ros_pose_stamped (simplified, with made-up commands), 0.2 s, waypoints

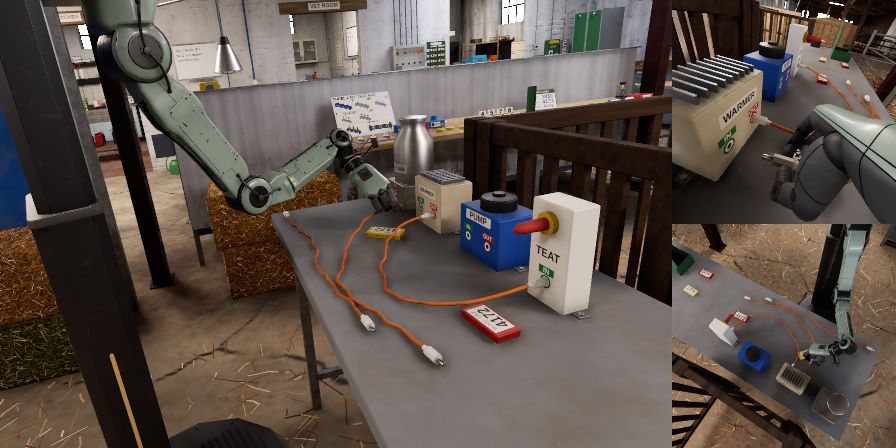R 686 -70 54, 39 -12 -91, -31 -95 0, 3, tips 22 40 127, 24 70 130, 8 54 75, -14 52 67. Base. Camera -130 -1015 482, 51 79 -34, 82 -57 -9
pose: {position: {x: 0.6859, y: -0.0701, z: 0.0536}, orientation: {x: 0.965, y: -0.153, z: 0.209, w: 0.031}}
gripper: {position: 0.0031}
thumb: {thumb_x: 0.0217, thumb_y: 0.0397, thumb_z: 0.1273}
index: {index_x: 0.0242, index_y: 0.0698, index_z: 0.1301}
middle: {middle_x: 0.0083, middle_y: 0.0539, middle_z: 0.0751}
ring: {ring_x: -0.0135, ring_y: 0.0521, ring_z: 0.0672}
base: {forward: 0.0000, left: 0.0000, turn_left: 0.000}

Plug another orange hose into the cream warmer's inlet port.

pose: {position: {x: 0.6855, y: -0.0705, z: 0.0536}, orientation: {x: 0.966, y: -0.154, z: 0.206, w: 0.033}}
gripper: {position: 0.0000}
thumb: {thumb_x: 0.0247, thumb_y: 0.0512, thumb_z: 0.1228}
index: {index_x: 0.0268, index_y: 0.0583, index_z: 0.1246}
middle: {middle_x: 0.0083, middle_y: 0.0531, middle_z: 0.0756}
ring: {ring_x: -0.0138, ring_y: 0.0515, ring_z: 0.0671}
